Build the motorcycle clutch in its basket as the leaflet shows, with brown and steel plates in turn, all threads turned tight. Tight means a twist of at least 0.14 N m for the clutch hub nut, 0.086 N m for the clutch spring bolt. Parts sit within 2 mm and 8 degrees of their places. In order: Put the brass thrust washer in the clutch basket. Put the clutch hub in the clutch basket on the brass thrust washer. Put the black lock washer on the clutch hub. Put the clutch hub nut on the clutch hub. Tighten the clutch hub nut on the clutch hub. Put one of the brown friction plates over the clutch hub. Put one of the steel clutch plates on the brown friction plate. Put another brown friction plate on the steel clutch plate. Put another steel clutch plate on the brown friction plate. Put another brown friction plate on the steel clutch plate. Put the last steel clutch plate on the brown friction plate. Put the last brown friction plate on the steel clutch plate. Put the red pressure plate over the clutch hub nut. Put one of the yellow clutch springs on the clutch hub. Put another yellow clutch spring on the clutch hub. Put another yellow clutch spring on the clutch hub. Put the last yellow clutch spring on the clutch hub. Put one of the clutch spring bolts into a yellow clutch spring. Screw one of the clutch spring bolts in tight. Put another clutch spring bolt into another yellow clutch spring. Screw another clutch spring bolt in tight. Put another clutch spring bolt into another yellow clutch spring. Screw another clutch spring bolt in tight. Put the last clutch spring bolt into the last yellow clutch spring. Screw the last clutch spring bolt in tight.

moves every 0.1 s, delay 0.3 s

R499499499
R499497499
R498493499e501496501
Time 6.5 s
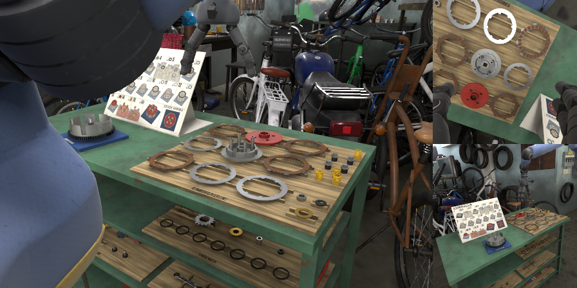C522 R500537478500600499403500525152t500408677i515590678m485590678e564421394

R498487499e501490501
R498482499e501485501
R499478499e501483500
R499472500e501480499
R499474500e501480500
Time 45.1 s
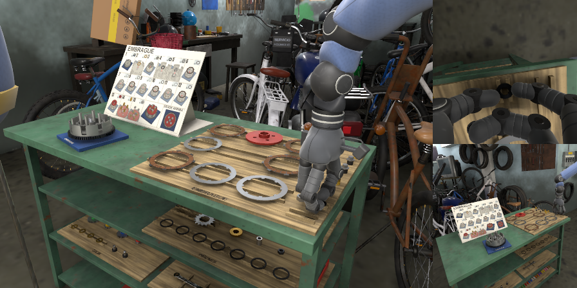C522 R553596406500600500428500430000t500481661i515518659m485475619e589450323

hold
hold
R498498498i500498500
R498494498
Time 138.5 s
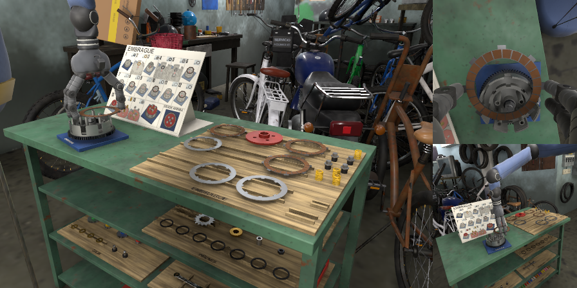C522 R405571505502600498421500438129t500423677i515571678m485578678e491444459

R493503504
hold
hold
hold
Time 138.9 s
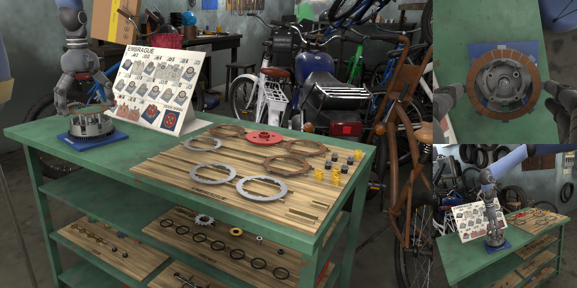C522 R395572512502600498422500437129t500423677i515571678m485578678e479441462

R499509499
R499520499
R499526499
R500524500
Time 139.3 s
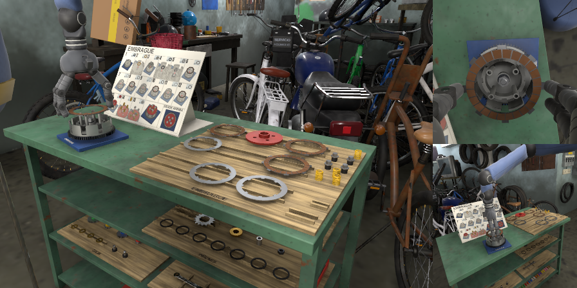C522 R395572512501600499422500437129t500423677i515571678m485578678e478442462

R500519499501500500500
R499512499
R499505498
R499501499
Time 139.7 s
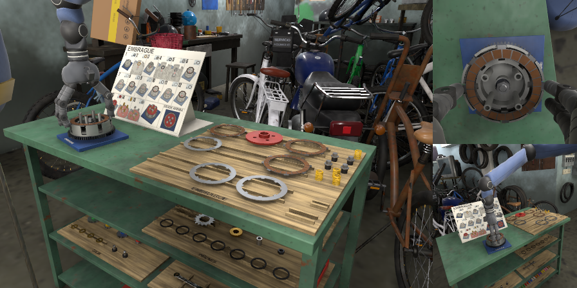C522 R395582512502600498422500437129t500423677i515571678m485578678e477448463

hold
hold
Rt500504501i500495501
Rt500501500i500498500
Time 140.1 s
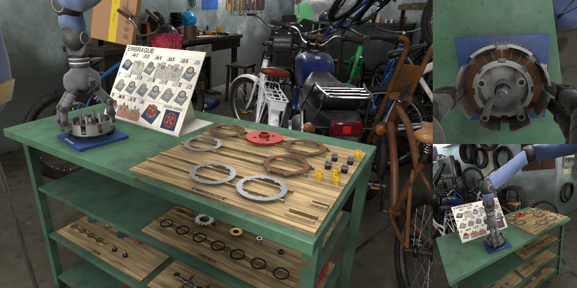C522 R395585512501600499422500437129t500423677i515571678m485578678e477451463

Rt500499500i500501500m500501500
Rt500498500i500502500m500503500
Rt500496500i500503500m500504500
Ri500503500m500502500
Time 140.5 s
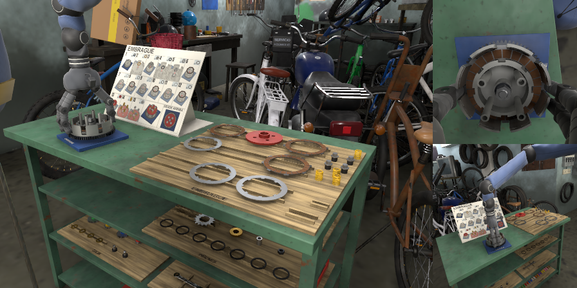C522 R395585512501600499422501437129t500423677i515571678m485578678e477451463

Ri500506500m500499500
hold
R499498499i500504500m500499500
R499493499
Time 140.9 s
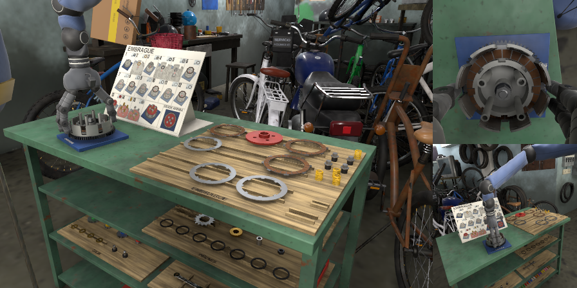C522 R395585512501600499422501437137t500418677i515575678m485581678e477451463

R499486499
R499479499e501487501
R498476499e500484500
R498477500
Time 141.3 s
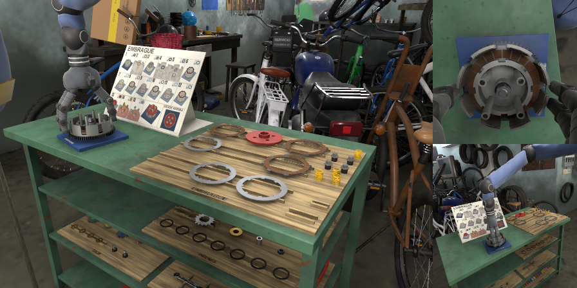C522 R395583512501600499422501437139t500418677i515580678m485580678e477450462

R499482500
R500490500
R499495499
hold
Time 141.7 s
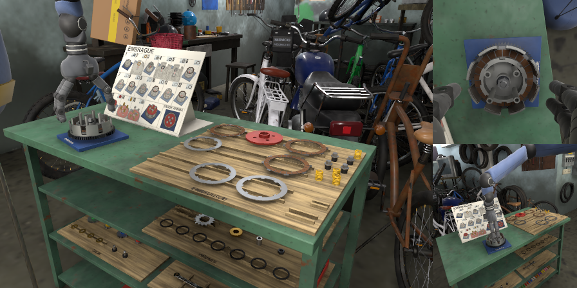C522 R395575512501600500422501437139t500418677i515580678m485580678e478444462

hold
R508498493500502500500t500505500i500496500m500496500
R518497487500505500500t500513500i500488500m500489500
R530498480500512500500m500489500
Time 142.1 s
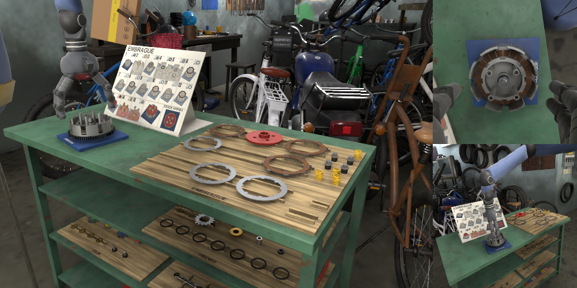C522 R395573512501600499422501437139t500418677i515580678m485580678e479442462

R537500475501519501500i500489500m500489500
R545502470501525501500t500504500i500489500m500489500e555507482
R550503466501529501500t500504500i500488500m500489500
R552504464500531501500t500506500i500488500m500488500
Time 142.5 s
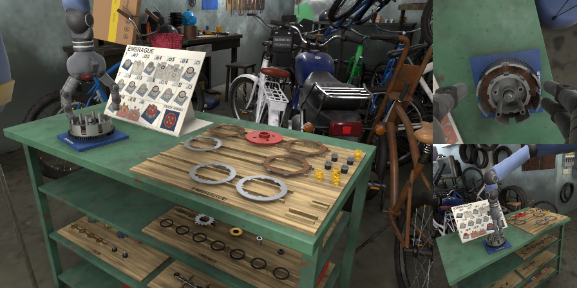C522 R404573506501600500415501447117t500430677i515569678m485569678e487442460

R553506464500531501500t500508499i500488500m500488500e558513471
R553504465500530501500t500508499i500488498m500488499e557509467
R553504465500530501500t500509500i500488493m500488493e555510464
R553504465500531501500t500509500i500488487m500488487e555510460
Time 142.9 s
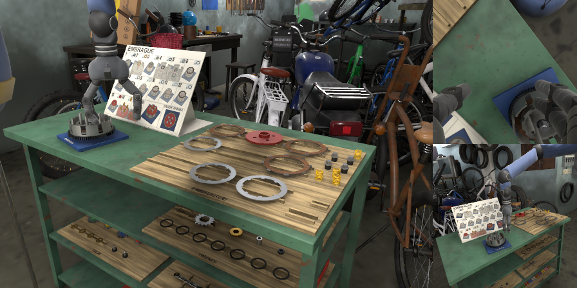C522 R425574493500600501401500487098t500435677i515555678m485556678e512446450

R553506464500531501500t500509500i500488484m500488484e553512457
R553506464500530501500t500511495i500489489m500489489e551510454
R553506465500530502500t500512489i500490495m500489495e549509450
R552507465500530502500t500512485i500490499m500490499e547509447
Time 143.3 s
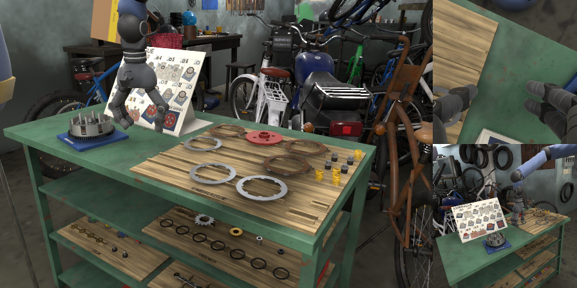C522 R448577478499600503405498531070t500446677i515539668m485539669e536449435

R550509466500530502500t500512487i500494499m500494499e543509446
R545510470499527502500t500509492i500495499m500495499e536509450
R540511474499523501500t500507497i500497500e530509455
R531512479500513500500t500505499e521508465
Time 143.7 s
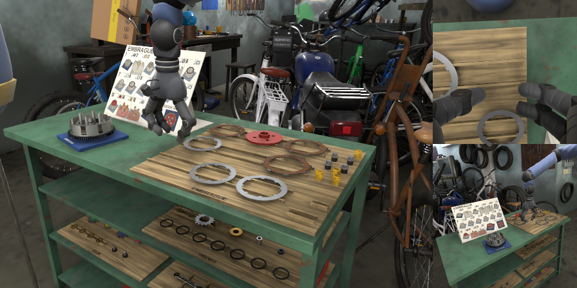C522 R471580464498600504428495569041t500462664i515526660m485526661e557453414

R523513484500505500500t500505500e515507473
R514513490t500503500
R508511494t500503499i500498499m500498499
R502506497t500503500i500499500m500499500
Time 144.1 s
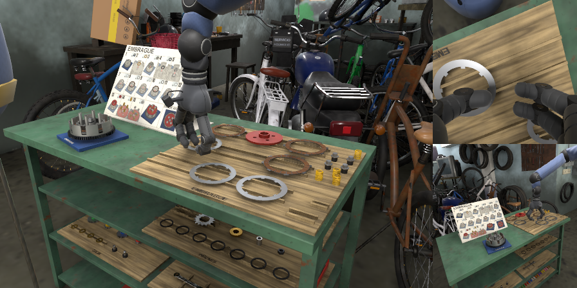C522 R486585454497600505449494586029t500471658i515522660m485523660e570456396

Ri500498499m500498499
Rt500504499i500497499m500497499
Rt500501500i500501500m500501500
R499500499500499499500
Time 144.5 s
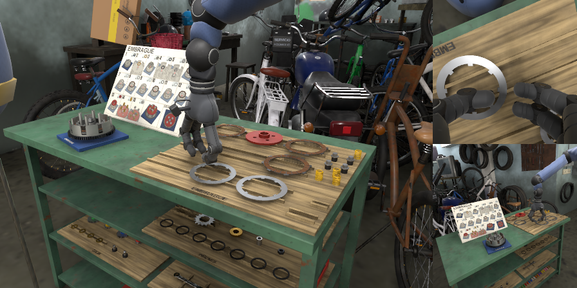C522 R490589451497600504449495586024t500475658i515521660m485522660e572459391

R499507500498497498500t500499501m500502501
R499514500496495497500
R499516500496496498500
R500512500498498499500
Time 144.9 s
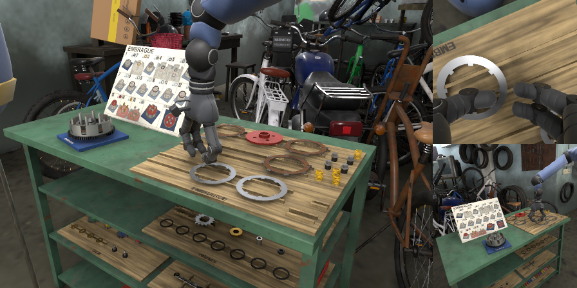C522 R490590451498600504448495585022t500477658i515521660m485522659e572459391

R500505499
hold
R499500499
Ri500501501
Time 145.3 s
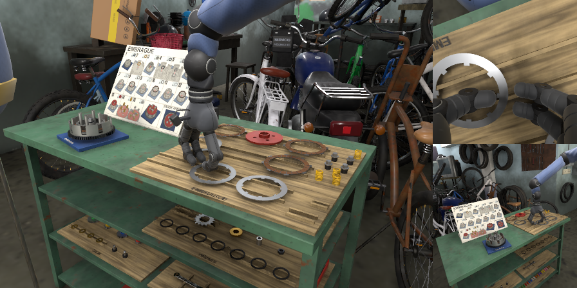C522 R490596452500600499444500583023t500476658i515521659m485522660e569462396

hold
hold
Rt500505500i500496501m500495500
hold
R499499499t500505500i500496501m500495500
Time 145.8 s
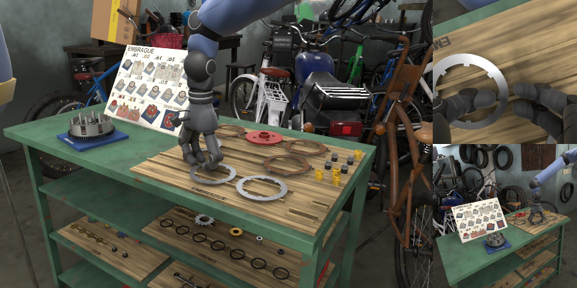C522 R490596451500600500444500583023t500476659i515521659m485522660e569462396

Rt500504500i500495500m500495500
Ri500495500m500495500
Rt500503500i500495500m500495500
Rt500500499i500499499m500499499
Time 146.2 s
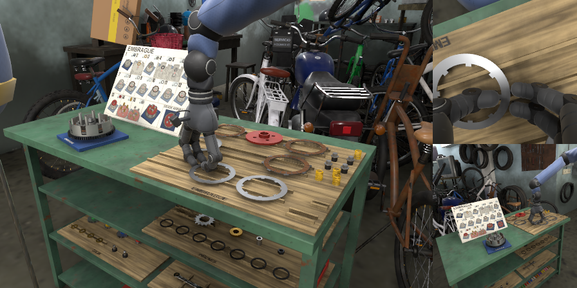C522 R490596451500600500444500583013t500481659i515517660m485517660e569462396

Rt500503497i500498498m500498498
Rt500506496i500496497m500496497
Rt500504498i500497499m500498499
R499496500t500502500i500498500
R499491500
R499485500m500498500
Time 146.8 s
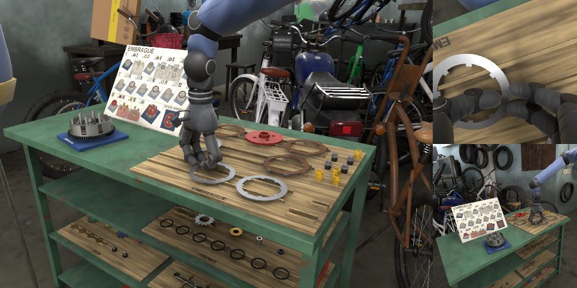C522 R490596451500600500444500583008t500483657i515514659m485514659e569462396

R499479500t500502499i500498499m500498500
R499478499
R499480499t500503499i500498500
R499487499m500499500
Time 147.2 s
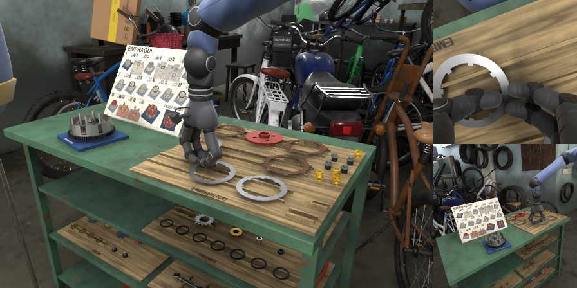C522 R490593451500600500444500583006t500484658i515512659m485513659e569461396

R498493500
Rt500504498m500498500
hold
Rt500504497
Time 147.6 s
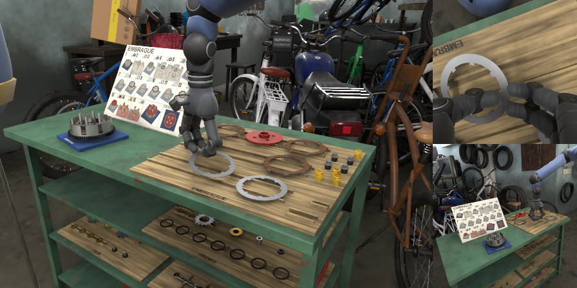C522 R490586451500600500444500583005t500484659i515511659m485512659e570457394

R496494501
R491487505e496492508
R481483511499499499500
R470483519498498498500
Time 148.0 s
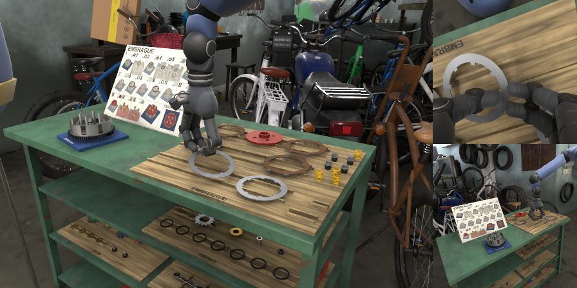C522 R490586452500600500444500583005t500484660i515511659m485511659e570457395

R460485526498498498500
R452488531498498497500e461495552
R448490533497497497500e453495556
R446492534497497497500e449499554
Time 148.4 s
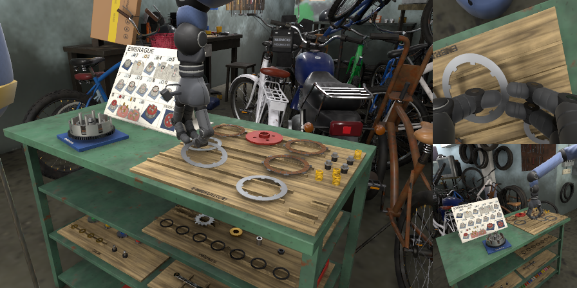C522 R483580456501600499443501582004t500484659i515511659m485511659e565454403

R446494534497497498500e448502549
R446495534497497498500e444502547
R447495534498497497500e443501543
R446496534498497497500e440501540
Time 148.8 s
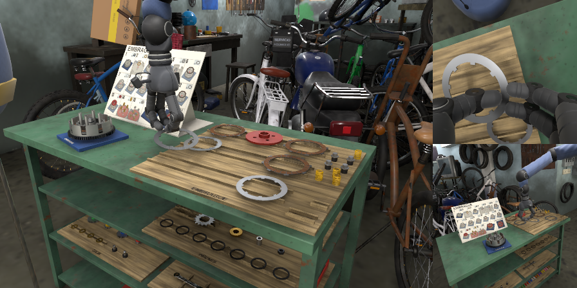C522 R463577470504600495440507580004t500484659i515511659m485511659e546452426

R446497534498497498500e439502537
R446495535498497498500e436500534
R446496535498497498500e435503530
R446495535498497498500e432501527
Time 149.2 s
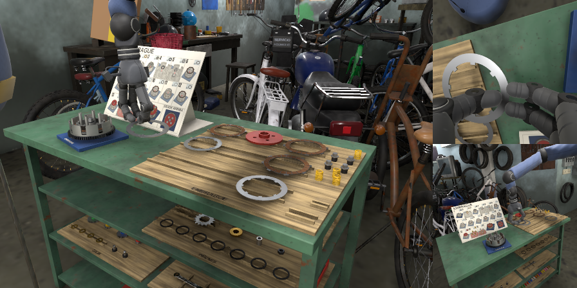C522 R441575484508599491437512577004t500484659i515511659m485511659e522452445

R448498532497498498500t500505496m500499500e428493524
R452496531498498498500e428485521
R455496530499497498500e430486516
R458499526499497498500i500499500
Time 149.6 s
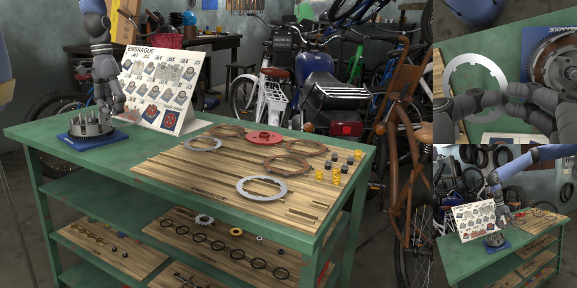C522 R418574499511598486435518573004t500484659i515511659m485511659e494453458

R462498524e432477507
R468499520500499499500e438475504
R475497517e452485501
R482502510t500504497e470501500
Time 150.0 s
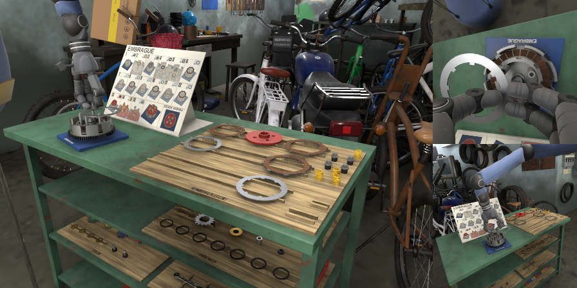C522 R399574512515597483433523570004t500484659i515511659m485511659e465448465

R490499508
R496501503
hold
hold
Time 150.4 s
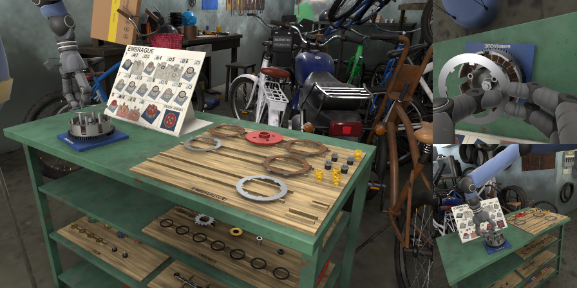C522 R388574519516597482432524570004t500485659i515512660m485511659e444440465

hold
hold
hold
R500499498
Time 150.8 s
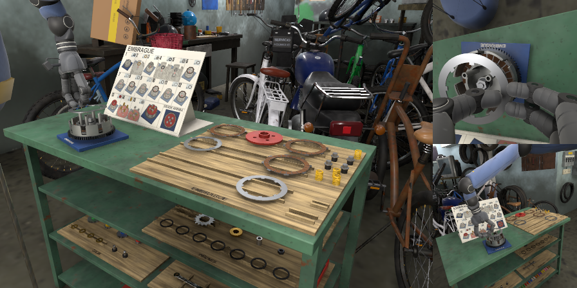C522 R387575520516597483432523570004t500485659i515512660m485511659e443441465

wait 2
R502503499504500504500
R503507499508500507500
R504511498507500506500
R501512498i500499500
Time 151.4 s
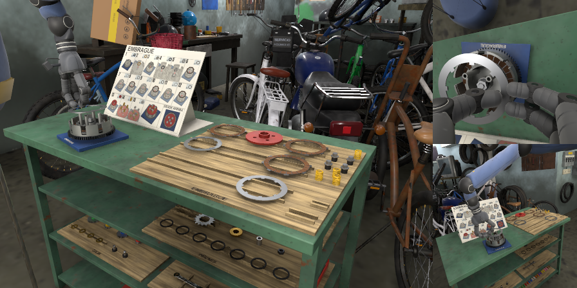C522 R387575520515597483432523570004t500485659i515512660m485511659e443441465

R499511499
R498508499
hold
hold
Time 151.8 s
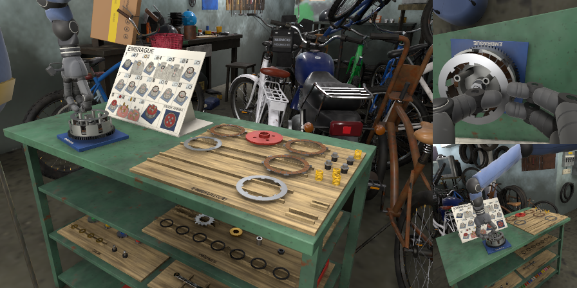C522 R388579520509599491431513571004t500485659i515512660m485511659e454442465

hold
hold
R500499500500499500500
hold
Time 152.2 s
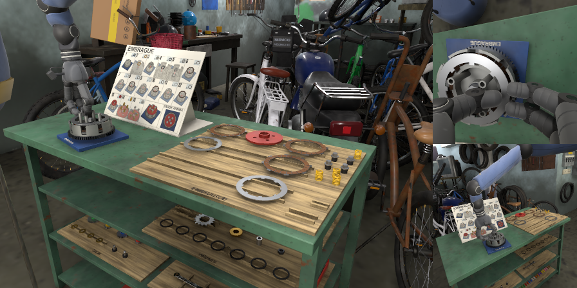C522 R388582520509599491431513571004t500485659i515512660m485511659e454444465

R499499500
hold
hold
hold
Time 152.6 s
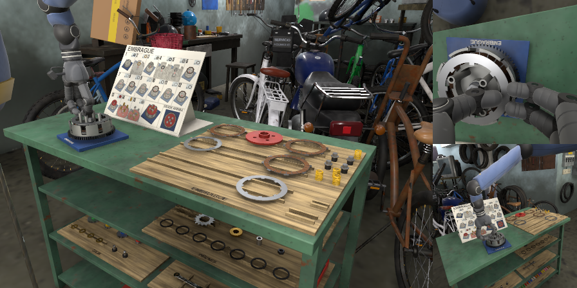C522 R388582520508599491430513571004t500485659i515512660m485511659e454444465

Rt500502498m500499500
Rt500499500i500499500m500499500
Rt500498500i500502500m500502500
Rt500497500i500504500m500504500
Rt500496500i500505500m500505500
Rt500493500i500508500m500508500
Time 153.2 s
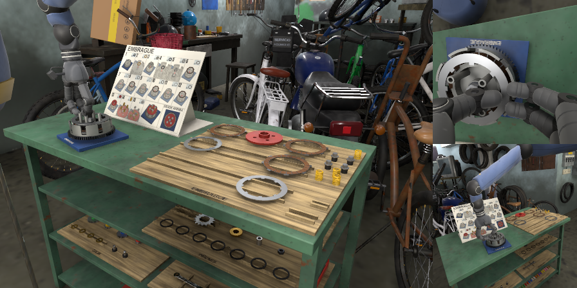C522 R388582520508599491430513571005t500484659i515511660m485511659e454444465

Rt500496499
hold
Rm500502501
hold
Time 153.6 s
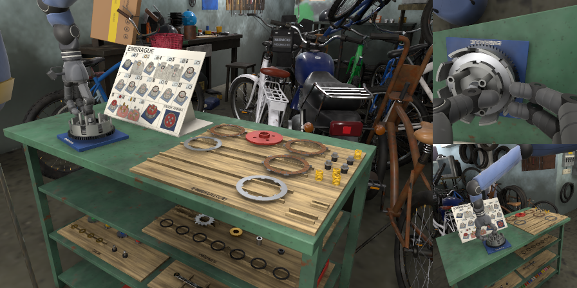C522 R388582520508599491430513571015t500479659i515516660m485516659e454444465

R499494499
R499487499
R500481499e500487500
R500480499
